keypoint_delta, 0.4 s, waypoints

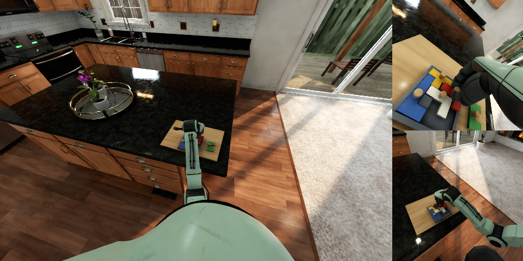R -2 710 591, 2 100 0, 33 -1 95, 9, tips 19 42 149, 31 69 150, 8 70 150, -13 51 69. Base. Camera 779, 0 74 67, 100 0 0

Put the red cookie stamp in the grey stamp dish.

R497503500504500509498500493t500505498i499497499m501496498r500501499 B500500500
